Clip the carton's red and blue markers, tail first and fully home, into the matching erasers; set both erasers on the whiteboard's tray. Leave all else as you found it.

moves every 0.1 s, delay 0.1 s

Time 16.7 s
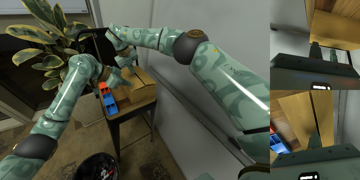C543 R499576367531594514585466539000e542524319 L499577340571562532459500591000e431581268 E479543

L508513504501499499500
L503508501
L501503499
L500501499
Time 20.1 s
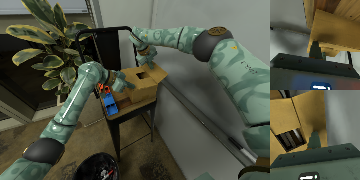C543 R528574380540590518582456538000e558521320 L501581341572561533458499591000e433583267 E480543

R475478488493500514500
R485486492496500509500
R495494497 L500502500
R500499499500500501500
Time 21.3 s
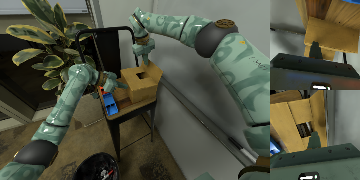C543 R519567376521597510588477541000e559521320 L488586346576557531462500593000e429584266 E479543

R482536489490504522500 L492530531502500495500
R484536491492503519500 L495528530502499496500
R489535493495502514500e515534503 L501519521502499498500
R493532495496501511500 L507510512
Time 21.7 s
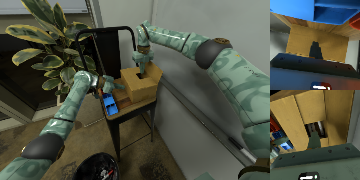C543 R511583372493600497592507537000e566535322 L485598358580551531463501593000e435579270 E479543

R490519495494500515500 L507503506
R486504493492500520500
R488490494494500516500
R493481496497500509500
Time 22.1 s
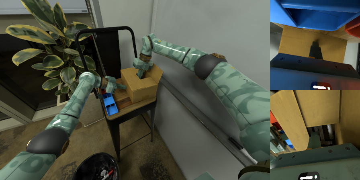C543 R507590370473596489589529536000e570542322 L487599361580550532463500593000e437577271 E479543

R492476496498500505500
R490476495498500504500
R486476494498499504500
R483476492498500504500
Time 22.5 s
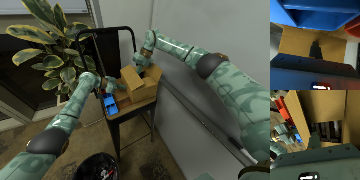C543 R503580369463592485585540534000e569539322 L487599361580551533462500593000e437578271 E480543

R479479491499500503500
R477482490
R476488489
R474493489
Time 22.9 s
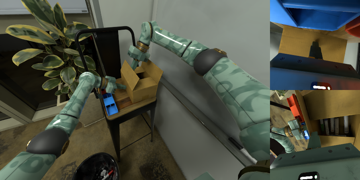C543 R494572365460590484584543534000e564536322 L487599361580551532462500593000e437578271 E479543

R474500488
R474506489
R477512490
R480515491
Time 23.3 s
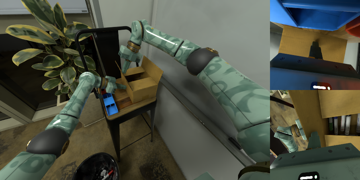C543 R483573361460590484584543534000e557538323 L487599361580551532462500593000e437578271 E479543

R488510494
R498501498
R511490504502500495500
R522481508505500489500
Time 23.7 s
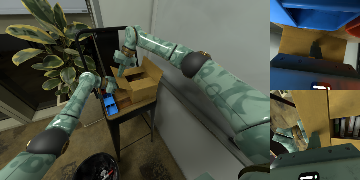C543 R479576359461591484584542534000e556538322 L487599361580551532462500593000e437578271 E480543

R526476510506500486500
R525477509506500487500
R516485505503500491500
R506494502
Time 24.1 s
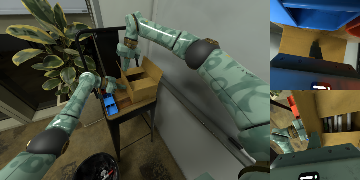C543 R489567363478597492590524537000e555527321 L487599361580551532462500593000e437578271 E480543

hold
hold
hold
hold
hold
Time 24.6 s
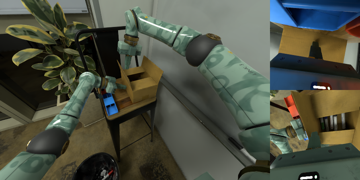C543 R490566364480597491590522536000e554527321 L487599361580551532462500593000e437578271 E479543

R500499498 L500499499
hold
R500499499
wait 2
R516516502496499491500 L489490495
R532532506492498482500 L477482490
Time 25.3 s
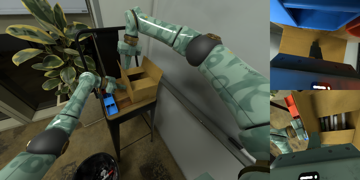C543 R491567363481598491591521537000e553527321 L487599360580551532462500593000e435578270 E480543

R536538507491498480500 L472480487
R532538504491498481500 L474480485500501501510
R521538500491499487500 L477483482499505507500
R510536496492500493500 L478487479499509514514
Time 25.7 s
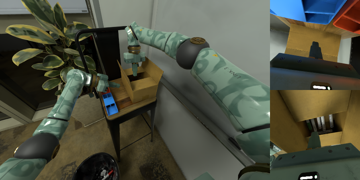C543 R505583366508597477593501537000e542532320 L475591355579552532463499593010e426579267 E479543

R506523490492500496500 L479489477499511517500
R506505485491500496500 L480490475499511518510
R505489487493500497500 L480489474499511518500
R503481492 L479490474499512518511
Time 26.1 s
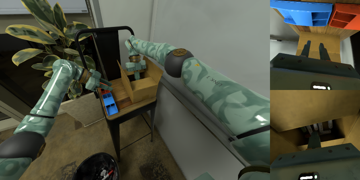C543 R507591361514592464593500537000e537536319 L466587345568571520478493597030e418573267 E479543

R503477493498500499500 L479490475499512518500
R505475490498500499500 L479489475499511518510
R506474487498500499500 L478488475499511518500
R507475483498500499500 L478488475499511518510
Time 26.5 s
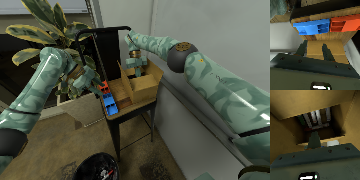C543 R509581358516591461593500537000e543529320 L457582335549586510496490599051e409565267 E480543

R508478479 L478488476499511518500
R509481476 L478488476499511518510
R511487474499500500500e534494502 L478488476499512518500
R512492473e533501501 L477487476498512518510e482467493
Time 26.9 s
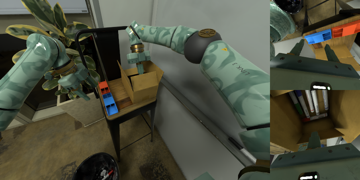C543 R512572349516590461593499537000e557523321 L447578325526597504515492599071e401555265 E479543

R512500472 L477487476498511518500e481460491
R511506473 L479488477499510517500e483460490
R510512475 L487492486499506511500e490475493
R508516478 L495496495e497490498
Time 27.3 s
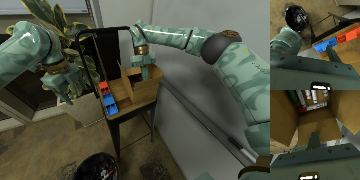C543 R517573338517590460593500538000e570527321 L438573315501600501531499595081e395541261 E479543

R505511487
R501501498501500501500
R493485515508500504500 L500499499
R487475532516500507500
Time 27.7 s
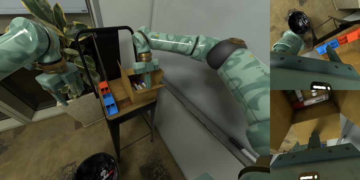C543 R519576334516591462593500537000e573528321 L438572315500600500531500595081e395540261 E480543

R483482542521500508500
R481497545522500509500
R480512547523500509500
R480521549523500510500
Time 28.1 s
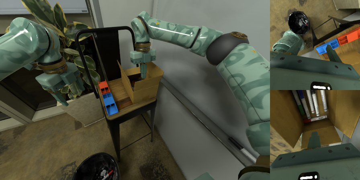C543 R511571352504599491593500537000e570528321 L438573315500600500531500595081e395540261 E480543

R481526547523500510500
R483526541521500509500
R489516524514500505500
R496506508506500502500
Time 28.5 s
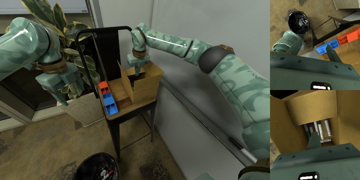C543 R504581371492598520593500537000e569537322 L438572315500600500531500595081e395540261 E479543

hold
hold
hold
R500499500
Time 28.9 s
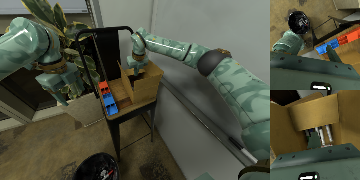C543 R503582372491597523593500537000e570538322 L438572315500600500531500595081e395540261 E479543

R500508501502500501500
R498525504505500502500
R497529509509500504500
R495514514514500506500
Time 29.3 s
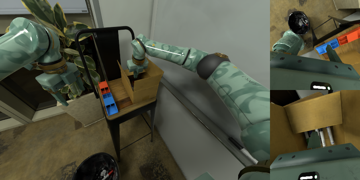C543 R502590374488595530593500538000e572543322 L438573315500600500531500595081e395540261 E479543

R494496513513500506500
R496484508509500504500
R497479506505500502500
R497476508504500501500
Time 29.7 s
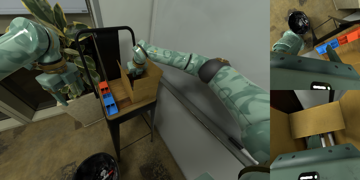C543 R501587378483589543593500538000e574545321 L438572315500600500531500595081e395540261 E479543

R495475511504500502500
R494475514504500502500
R493477517504500501500
R491480521503500501500
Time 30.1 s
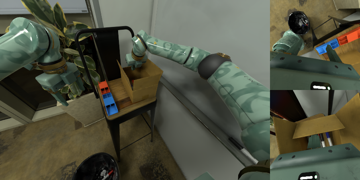C543 R498575385481586548593500538000e570540322 L438572315500600500531500595081e395540261 E479543

R490485523
R490490525
R490497525
R489503525
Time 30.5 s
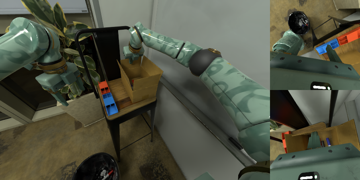C543 R494571395480585548593500538000e559537323 L438572315500600500531500595081e395540261 E479543

R490509525
R490514523
R493514516
hold
